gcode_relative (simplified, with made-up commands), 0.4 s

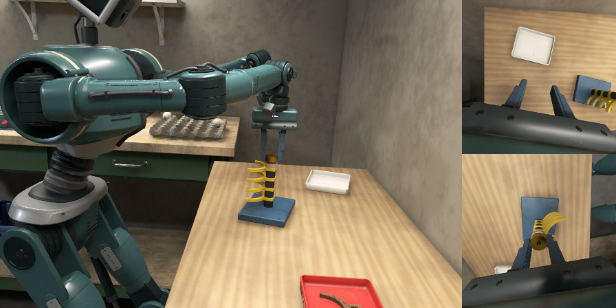R 476 79 159, 0 0 -100, -99 -13 0, 30. L 487 340 194, 43 -6 -90, -12 -99 0, 48. Base. Camera 539 -948 441, -16 95 -27, 98 17 4

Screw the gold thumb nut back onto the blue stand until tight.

T1 G91 G1 X0.0 Y0.0 Z0.0 A0.0 B0.0 C0.0 S45.2
